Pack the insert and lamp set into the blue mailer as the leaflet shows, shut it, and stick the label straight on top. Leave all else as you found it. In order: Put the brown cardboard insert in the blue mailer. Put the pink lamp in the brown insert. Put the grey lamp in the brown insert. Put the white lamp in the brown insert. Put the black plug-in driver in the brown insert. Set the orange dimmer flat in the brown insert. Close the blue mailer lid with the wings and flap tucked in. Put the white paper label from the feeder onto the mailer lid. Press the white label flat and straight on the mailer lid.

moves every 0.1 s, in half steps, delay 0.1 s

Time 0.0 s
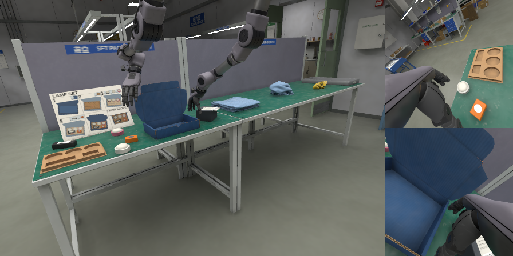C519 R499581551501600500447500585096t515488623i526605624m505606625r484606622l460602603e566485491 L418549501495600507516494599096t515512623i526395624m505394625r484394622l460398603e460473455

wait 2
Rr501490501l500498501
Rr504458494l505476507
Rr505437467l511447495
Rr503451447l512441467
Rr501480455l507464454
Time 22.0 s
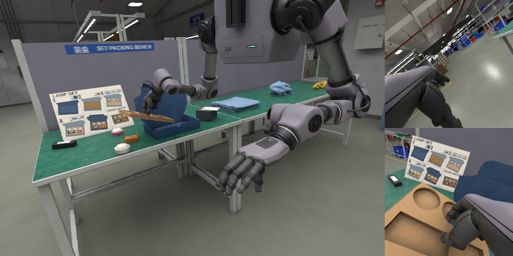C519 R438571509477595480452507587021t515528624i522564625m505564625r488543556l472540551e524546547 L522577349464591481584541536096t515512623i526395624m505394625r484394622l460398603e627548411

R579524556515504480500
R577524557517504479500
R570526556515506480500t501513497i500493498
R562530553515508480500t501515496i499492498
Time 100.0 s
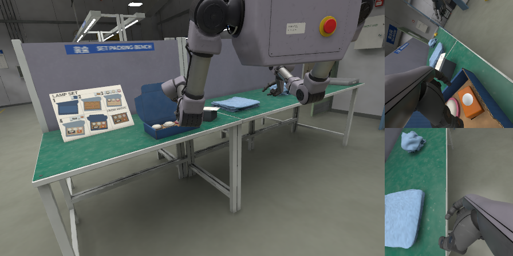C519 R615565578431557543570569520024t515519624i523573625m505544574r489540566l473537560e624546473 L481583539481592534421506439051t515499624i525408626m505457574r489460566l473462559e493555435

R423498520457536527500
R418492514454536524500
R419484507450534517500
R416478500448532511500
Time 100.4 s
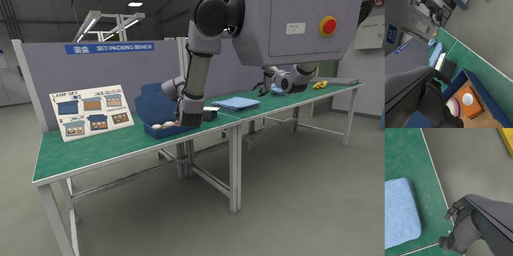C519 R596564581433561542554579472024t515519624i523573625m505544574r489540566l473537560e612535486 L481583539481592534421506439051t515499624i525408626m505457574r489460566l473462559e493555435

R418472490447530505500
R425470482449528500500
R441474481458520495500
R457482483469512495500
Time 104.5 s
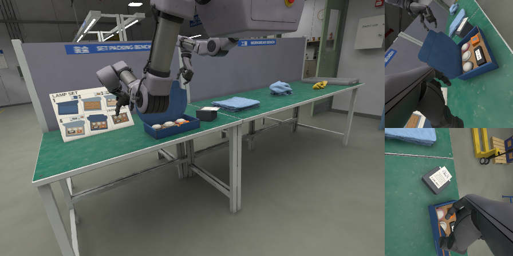C519 R481536575434575499570561463024t515519624i523573625m505544574r489540566l473537560e532492513 L408560498468592523455506411051t515499624i525408626m505457574r489460566l473462559e464532410

hold
hold
L488488499498488492500t500497500i500502500
L478478499496474482500t500494500i500506500
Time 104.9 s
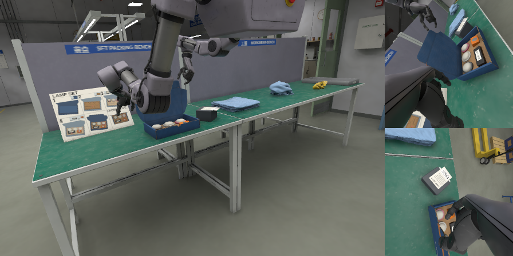C519 R482536575434575499570561463024t515519624i523573625m505544574r489540566l473537560e533492513 L409560498468592522456506410051t515499624i525409626m505457574r489460566l473462559e464532410

L471470505494462472500t500491500i499509500
L475470512494454463500t500489500i499510500
L478472519495450460500t500489500i499510500
L482474522494450459500t500501500i500501500
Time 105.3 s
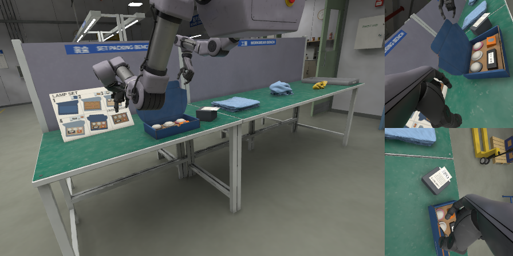C519 R481536575434575499570561463024t515519624i523573625m505544574r489540566l473537560e533492513 L404555499485598511486509401034t515488624i524419626m505457574r489460566l473462559e458528416

L484472527494450459500t500493499i499508499m500500499r500500499
L488472530494450459500t500503500i500502500m500499500r500501500
L491472533494450459500t500499500i500504500
L491474533494450459500t500497500m500500501
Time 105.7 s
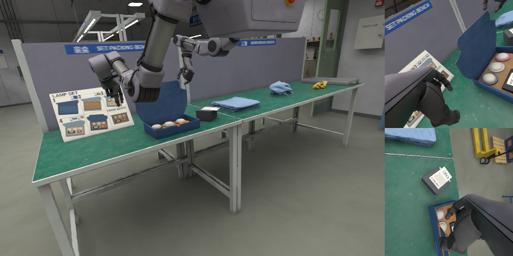C519 R481535575434575499570561463024t515519624i523573625m505544574r489540566l473537560e533492513 L402549505513599506524502403029t515485624i523425626m505456574r489460566l473462559e454523425

L492472535492448460500t500489499i499510498m500500499r500499499
L493470536492448460500t500499500i500501500m500501500r500499500
L496470539493448461500t499500500
L496472539491450462500
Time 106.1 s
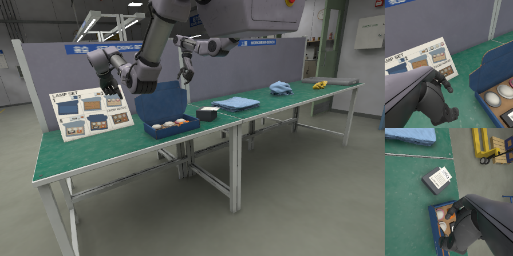C519 R481535575434575499570561463024t515519624i523573625m505544574r489540566l473537560e533492513 L401543513540591511557485419022t515480624i523430625m505457574r489460566l473462559e451516434

L498470538491448462500i500498500
L499468540491448462500
L501472539489448463500t501500500
L501470539488446464500
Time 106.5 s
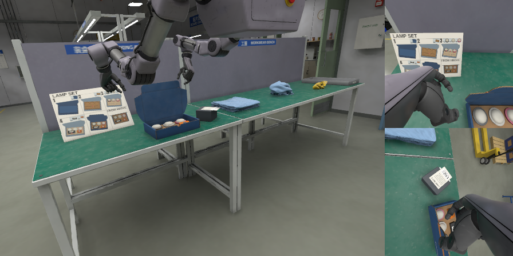C519 R481535575434575499570561463024t515519624i523573625m505544574r489540566l473537560e533492513 L402536522558578523575461446024t514481624i523426625m505457574r489459566l473462559e449508443

L503470539486446465500
L504470538484446466500
L505472535484446466500
L509474533483446468500
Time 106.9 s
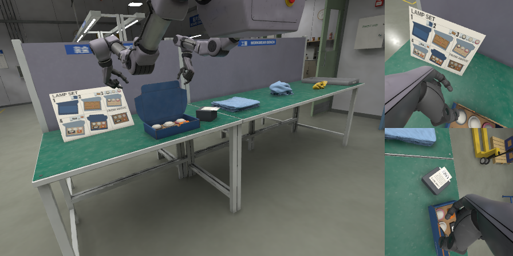C519 R481536575434575499570561463024t515519624i523573625m505544574r489540566l473537560e533492513 L403529530564566540576437483024t515481624i523426625m505457574r489459566l473462559e449499451

L510478531480446472500
L512478530479444470500
L515480526478444473500
L516484521476446476500
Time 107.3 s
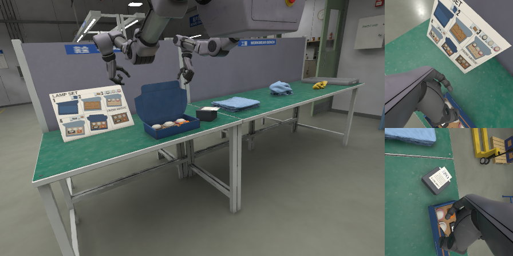C519 R481535575434575499570561463024t515519624i523573625m505544574r489540566l473537560e533492513 L405524537558559556559422521024t515481624i523426625m505457574r489459566l473462559e450490458

L521488517474444477500
L524492513472444478500
L532504507468446479500
L536514501467448482500
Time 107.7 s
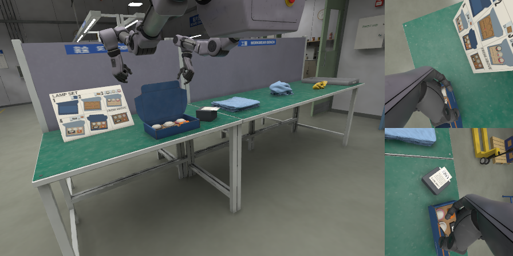C519 R481535575434575499570561463024t515519624i523573625m505544574r489540566l473537560e533492513 L409522541543562565530422554024t515481624i523426625m505457574r489459566l473462559e453482464

L545534492466452483500
L548552484467460487500
L541556483475476490500
L528548485486490493500
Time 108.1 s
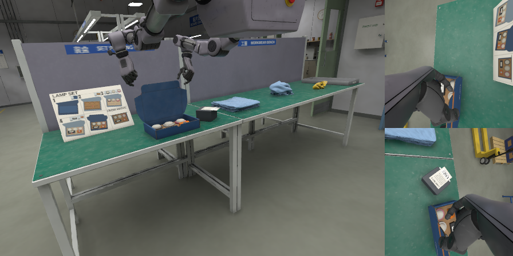C519 R482536575434575499570561463024t515519624i523573625m505544574r489540566l473537560e533492513 L418532538530574560500437578024t515481624i523426625m505457574r489459566l473462559e457481467

L512526492494498496500
L503510496
hold
hold
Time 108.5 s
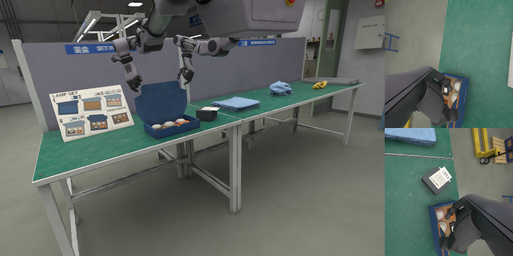C519 R481535575434575499570561463024t515519624i523573625m505544574r489540566l473537560e533492513 L420536537530575558498439579024t515481624i523426625m505457574r489459566l473462559e458482467

hold
L500498500
R495490504t500496500i501504500
R489472510504498503500t500492500i501508500
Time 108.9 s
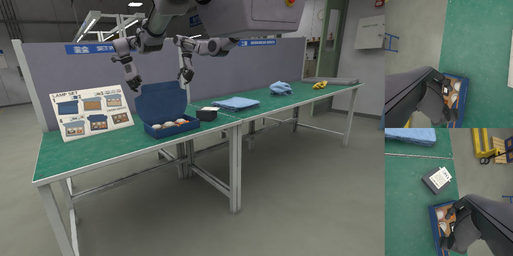C519 R481535575434575499570561463024t515519624i523574625m505544574r489540566l473537560e532491513 L420535537530575559498439579024t515481624i523426625m505457574r489459566l473462559e458482467

R492462526512498507500t500490500i501510500
R510464544525496515500t500489500i501511500
R536488549533496520500t500489500i501511500
R565522540538496520500t500489500i501510500
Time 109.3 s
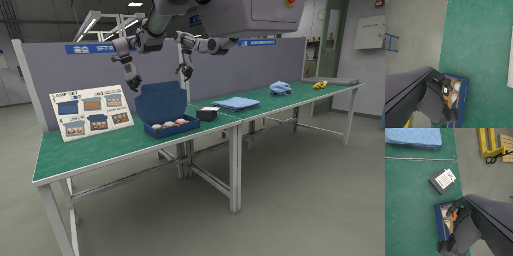C519 R483528584427568509565572475046t515505624i524588625m505544574r489540566l473537560e535495513 L420535537530575559498439579024t515481624i523426625m505457574r489459566l473462559e458482467

R585544522540496514500
R595548504540494510500
R596540488538492506500
R596536475537490503500
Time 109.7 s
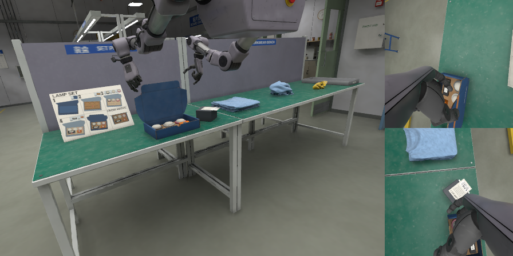C519 R499536586422558522559580497056t515498624i525594625m505544574r489540566l473537560e552518503 L420535537531575558498439579024t515481624i523426625m505457574r489459566l473462559e458482467

R594530460537486498500
R588522452536484496500
R587516441537482494500
R580510434534478493500
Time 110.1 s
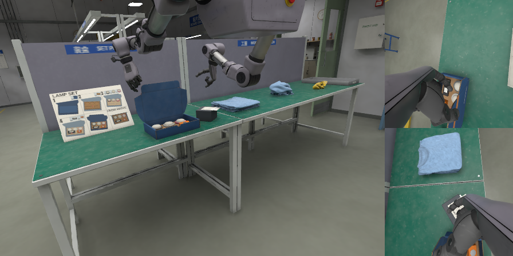C519 R521541576420552529560575528056t515498624i525594625m505544574r489540566l473537560e571533485 L420535537531575558498439579024t515481624i523426625m505457574r489459566l473462559e458482467

R573508429534476488500
R566510425533472487500
R559520424532468483500 L500500500
R545534430528468480500
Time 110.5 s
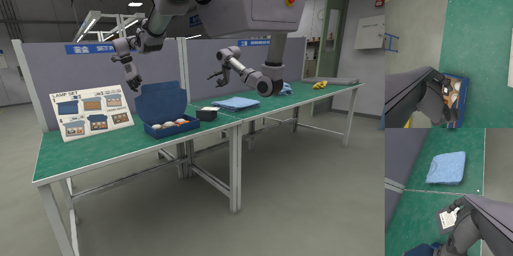C519 R534543562420553527558561554056t515498624i525594625m505544574r489540566l473537560e589538464 L420535537531575558498439579024t515481624i523426625m505457574r489459566l473462559e458482467

R526544448522472481500
R512544468513480485500
R505534487507488490500
R500516496
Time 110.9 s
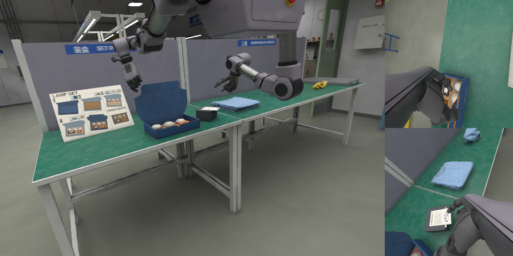C519 R539552552423560520554545571056t515498624i525594625m505544574r489540566l473537560e595538452 L420536537530575558498439579024t515481624i523426625m505457574r489459566l473462559e458482467

hold
hold
hold
hold
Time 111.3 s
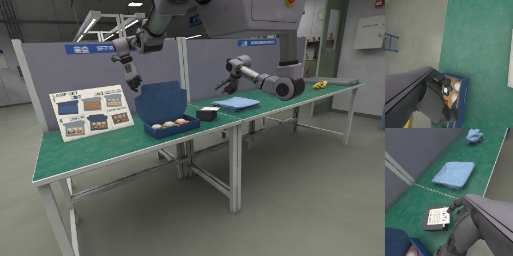C519 R539553552423561520553544572056t515498624i525594625m505544574r489540566l473537560e595538452 L420536537530575558498439579024t515481624i523426625m505457574r489459566l473462559e458483467

hold
R502502499
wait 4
B499499503
B497497510
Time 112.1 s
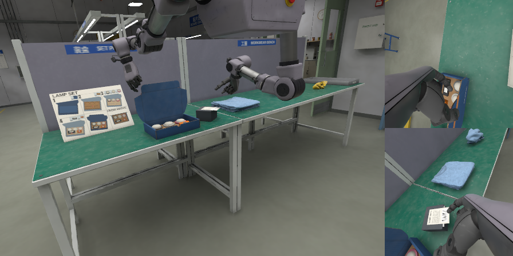C519 R539553551423561520553544572056t515498624i525594625m505544574r489540566l473537560e595538452 L420536537530575558498439579024t515481624i523426625m505457574r489459566l473462559e458483466

B494495519
B492493526
B490490534
B488488541
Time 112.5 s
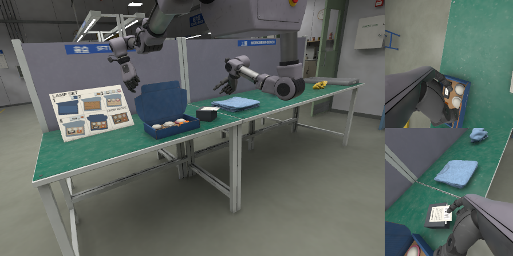C519 R534553550422561515549544575056t515498624i525594625m505544574r489540566l473537560e597538455 L416535529527575560493439579024t515481624i523426625m505457574r489459566l473462559e459483459

B486487547
B485485553
B483483560
B481481566
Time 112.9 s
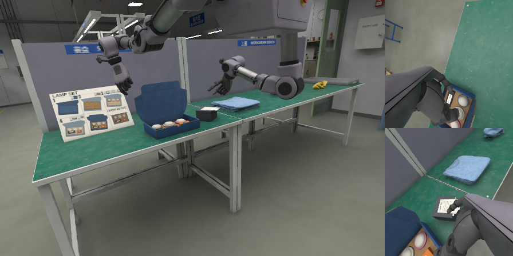C519 R524553546421561503538544581056t515498624i525594625m505544574r489540566l473537560e599538461 L410535507518575564482439577024t515481624i523426625m505457574r489459566l473462559e462483444

B480480570
B479478574
B478477577
B478477580
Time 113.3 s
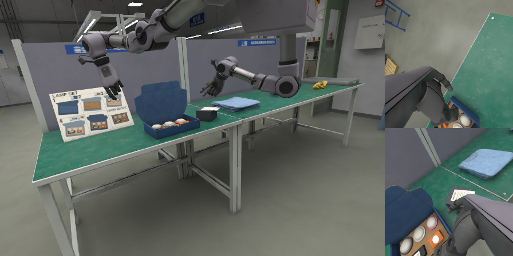C519 R509553537422561487520544588056t515498624i525594625m505544574r489540566l473537560e601538470 L406535475504575566466439572024t515481624i523426625m505457574r489459566l473462559e471483424

B477476583
B477475584
B476475585
B476475587
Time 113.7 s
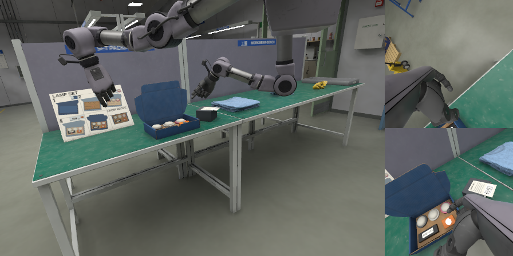C519 R496553523427561468498544590056t515498624i525594625m505544574r489540566l473537560e600538480 L410536438488575565450439561024t515481624i523426625m505457574r489459566l473462559e486483404

B476475586
B476475585
B477476581
B478477579
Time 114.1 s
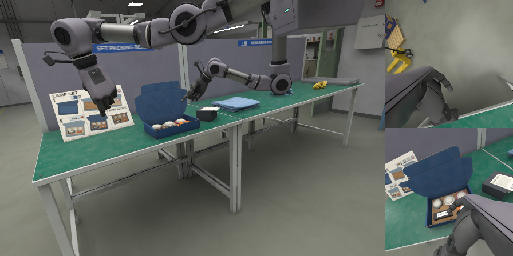C519 R485553506438561451475544586056t515498624i525594625m505544574r489540566l473537560e598538490 L424536402472575560436439546024t515481624i523426625m505457574r489459566l473462559e506483388

B479477578
B480479572
B480480569
B482482563
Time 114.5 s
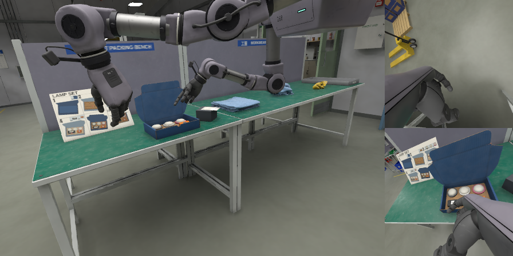C519 R480553488450561438457544579056t515498624i525594625m505544574r489540566l473537560e593538498 L443536374459575552427439531024t515481624i523426625m505457574r489459566l473462559e525483378

B484484557
B485486551
B487488545
B489489539
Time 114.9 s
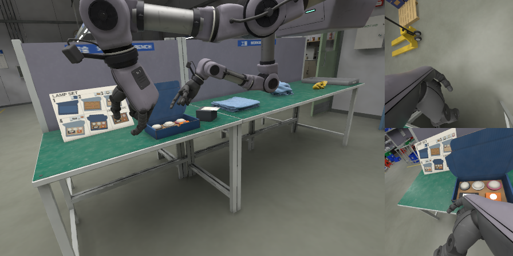C519 R479553475461561431444544570056t515498624i525594625m505544574r489540566l473537560e589538503 L461535356451575545423439519024t515481624i523426625m505457574r489459566l473462559e541483374

B491491530
B493493523
B495496516
B498498508
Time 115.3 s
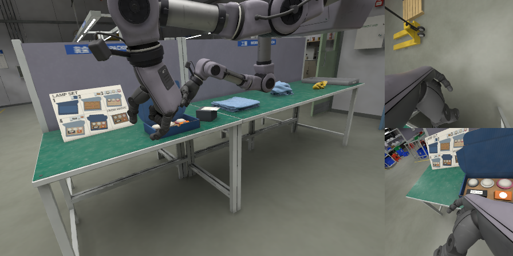C519 R479553469467561428439544565056t515498624i525594625m505544574r489540566l473537560e587538506 L472536349448575540422439512024t515481624i523426625m505457574r489459566l473462559e548483373

hold
hold
hold
hold
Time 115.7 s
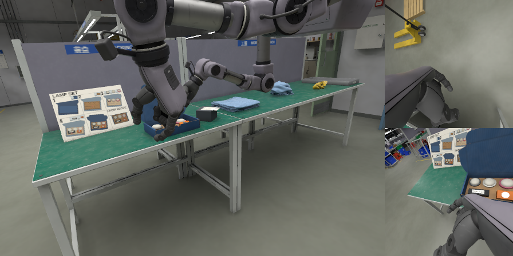C519 R479553468468561427438544565056t515498624i525594625m505544574r489540566l473537560e586538506 L472535348447575540422439511024t515481624i523426625m505457574r489459566l473462559e548483373

R496504511510492507500
R494510525521486512500
R496522548533478513500
R499534564544474513500
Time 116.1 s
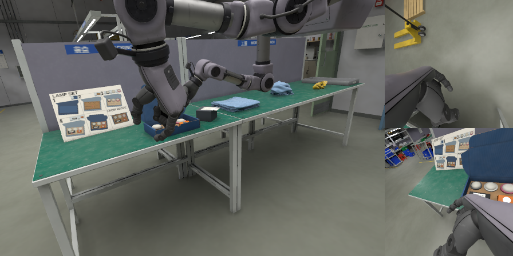C519 R478555471469566432431534564056t515498624i525594625m505544574r489540566l473537560e587537512 L472535348448575540421439511024t515481624i523426625m505457574r489459566l473462559e548482373

R501538577548470513500
R505542582552468511500
R509538584551468509500
R510536582550468508500
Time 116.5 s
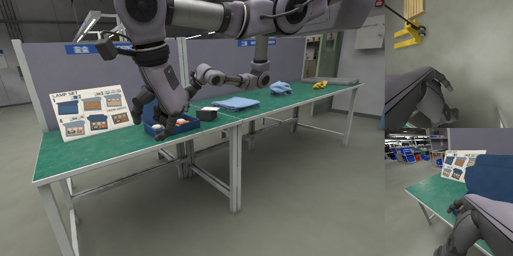C519 R479564488476585453416507554056t515498624i525594625m505544574r489540566l473537560e588532529 L473536348448575540421439511024t515481624i523426625m505457574r489459566l473462559e548482373

R507532581549466506500
R508528578548464504500
R508526578547464502500
R507524576547462502500
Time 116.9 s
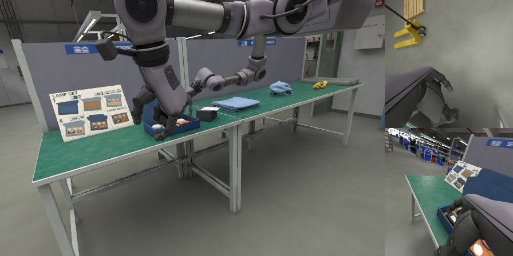C519 R481571507482596481405488529056t515498624i525594625m505544574r489540566l473537560e587523546 L473535348448575540421439511024t515481624i523426625m505457574r489459566l473462559e548482373

R506520570545462501500
R505516568544462499500
R504514565544460499500
R501514564543458498500
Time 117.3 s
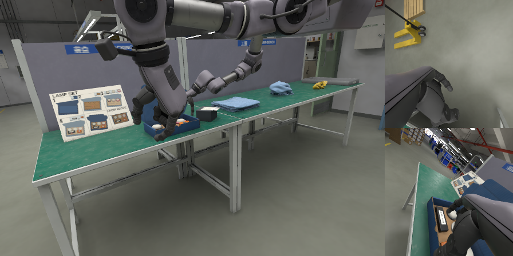C519 R482575523483598508401484496056t515498624i525594625m505544574r489540566l473537560e585513558 L473536348448575540421439511024t515481624i523426625m505457574r489459566l473462559e548482373

R501516559541458498500
R500516553537462498500
R498518538528468498500
R496518524520476500500
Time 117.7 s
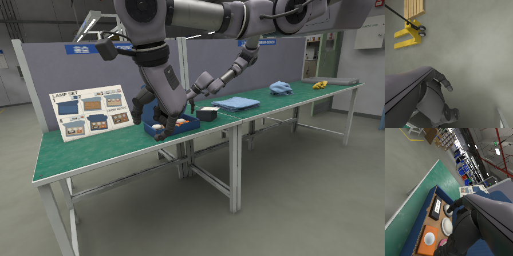C519 R483578536479593531407491464056t515498624i525594625m505544574r489540566l473537560e582506565 L473536348448575540421439511024t515481624i523426625m505457574r489459566l473462559e548482373

R499512512511488499500
R501504502
R500500500500500500500
hold
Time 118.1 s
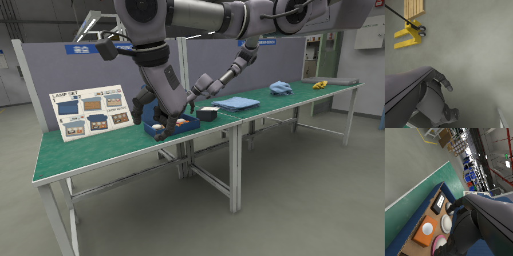C519 R482580538477591535411494456056t515498624i525594625m505544574r489540566l473537560e582506565 L473536348448575540421439511024t515481624i523426625m505457574r489459566l473462559e548483373

R500500500
R500502500501500502500
R499514498510500507500
R502530495516502510500
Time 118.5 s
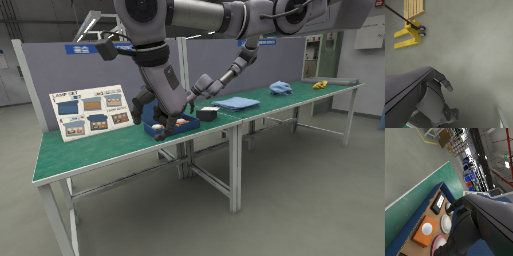C519 R482581539475589538411494455056t515498624i525594625m505544574r489540566l473537560e584509563 L472536348447575540422439511024t515481624i523426625m505457574r489459566l473462559e548482373

R502542490519502513500
R503542492518500511500
R502540495512500507500
R501536497506500504500
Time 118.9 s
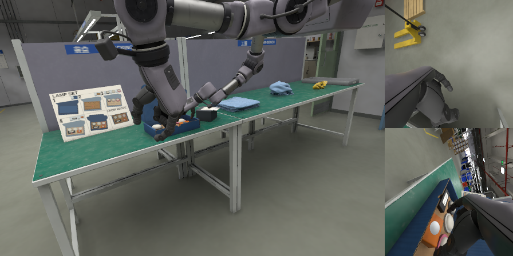C519 R482589537469582548411493455056t515498624i525594625m505544574r489540566l473537560e589520550 L473536348448575540421439511024t515481624i523426625m505457574r489459566l473462559e548483373

R500532500504500503500
R499528503
R501518502
R500506500
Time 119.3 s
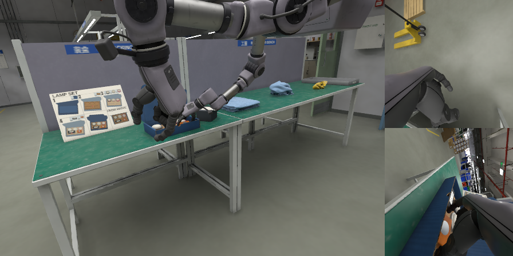C519 R482595537468581550411492455056t515498624i525594625m505544574r489540566l473537560e588523546 L473536348448575540421439511024t515481624i523426625m505457574r489459566l473462559e548483373

hold
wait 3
Rt500504500i499495500
Rt500506500i499493500
Rt500506500i499493500
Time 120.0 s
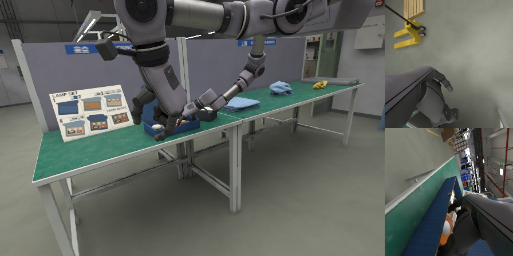C519 R482595537468581550411492455050t515501624i524590625m505544574r489540566l473537560e588523546 L473536348448575540421439511024t515481624i523426625m505457574r489459566l473462559e548482373

Rt500506500i499493500
Rt500506500i499494500
Rt500505500i500494500
Rt500502500i500497500
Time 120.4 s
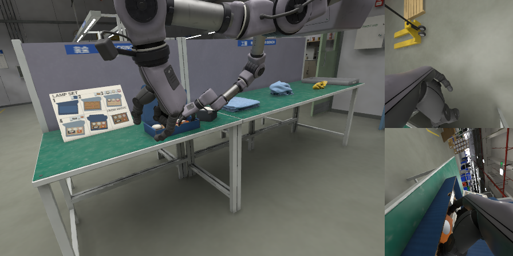C519 R482595537468581550411492455042t515506624i524584625m505544574r489540566l473537559e588523546 L473536348448575540421439511024t515481624i523426625m505457574r489459566l473462559e548482373

Rt500508500i499491500m500500498r500500498l500500499
Rt501514500i499486499m500500497r500500497l500500497
Rt501516500i499485499m500500497r500500497
Rm500500497r500500497l500500497
Rm500500497r500500497
R500492500t502515499i499485498m500500497r500500497l500500498
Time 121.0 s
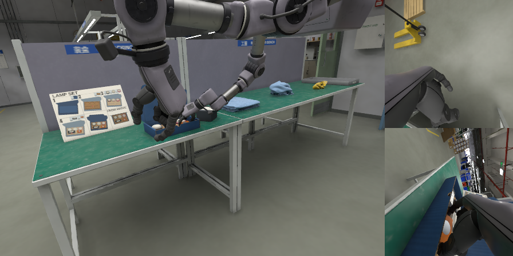C519 R482595537468581550411492455041t514507625i524582626m505544570r489540562l473537556e588523546 L473536348448575540421439511024t515481624i523426625m505457574r489459566l473462559e548483373

R500476500m500500497r500500497l500500498
R500464500
R501458502m500500497r500501497l500501498
R500458500
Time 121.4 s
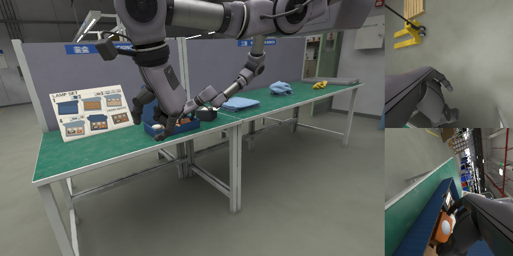C519 R482587537468581549411492455041t514507624i524582626m505544566r488541558l473538553e589520550 L473536348448575540421439511024t515481624i523426625m505457574r489459566l473462559e548482373

R500460500m500500497l500501498
R500472500m500501498r500501499l500501499
R500488500
hold
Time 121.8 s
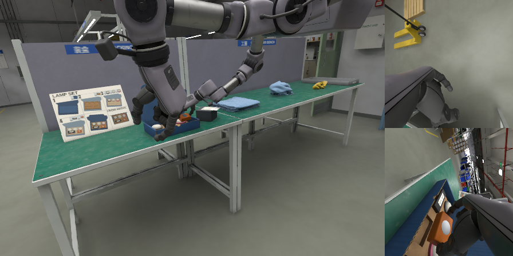C519 R482582537468581550411492455041t514507624i524582626m505545563r488542556l473539552e589517554 L473536348448575540421439511024t515481624i523426625m505457574r489459566l473462559e548482373

Rt503516499r500501499l500501499
hold
R497500504493500494500
R496498506482502486500
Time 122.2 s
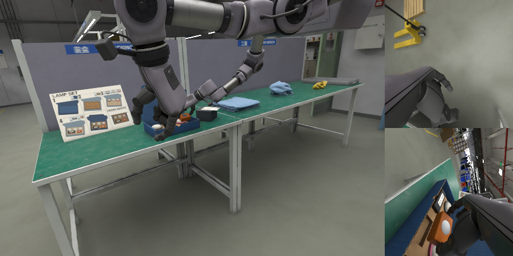C519 R482583537470583547411493456041t515507624i524582626m505545563r488543555l472540551e588516555 L473536348448575540421439511024t515481624i523426625m505457574r489459566l473462559e548483373

R492496511473502475500
R490496511465502468500
R489500510461502463500
R492504511461502463500
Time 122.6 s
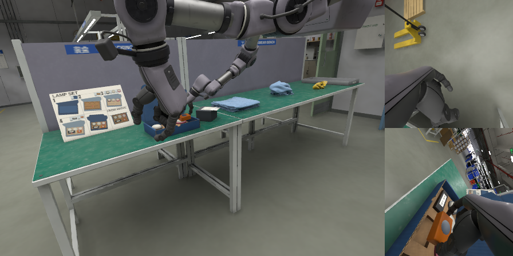C519 R481583539489596527410501457041t515507624i524582626m505545563r488543555l472540551e577505566 L473536348448575540421439511024t515481624i523426625m505457574r489459566l473462559e548482373

R494516507469502472500
R497536504484502485500
R501544497493502494500
R503538496
